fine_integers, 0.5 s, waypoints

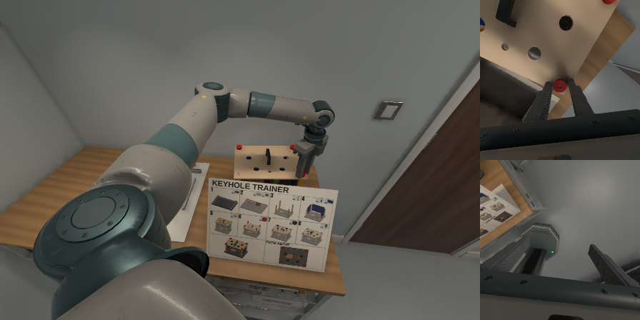R 467 -234 502, 0 0 -100, 0 -100 0, 128. L 665 288 186, 0 0 -100, 99 -12 0, 36. Base. Head 47 41. Camera 113 62 726, 51 56 -66, 74 -68 0
46673,-23415,50158,-31385,5,23,12800,66514,28820,18610,23505,20803,-13,3643,0,0,0,8279,7155

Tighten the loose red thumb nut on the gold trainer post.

46668,-23431,50177,-31386,7,5,12800,66498,28869,18609,21689,22707,-26,43,-1,4,-3,8276,7154
